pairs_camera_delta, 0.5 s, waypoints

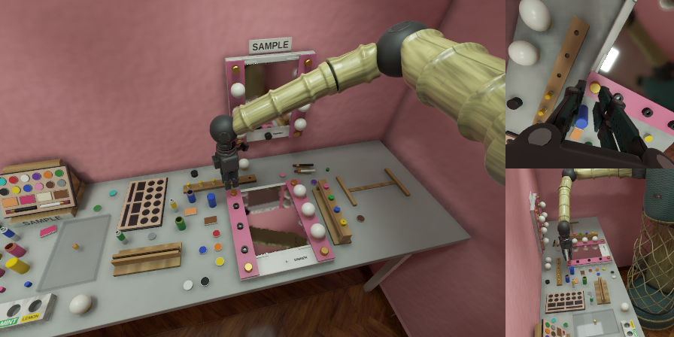R -83 46 852, 1 70 71, 38 66 -65, 24. Camera 1541, 0 -70 -72

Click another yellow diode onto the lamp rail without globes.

position x=-69 y=-46 z=+31 rotation rx=-0.1 ry=-17.5 rz=-18.0
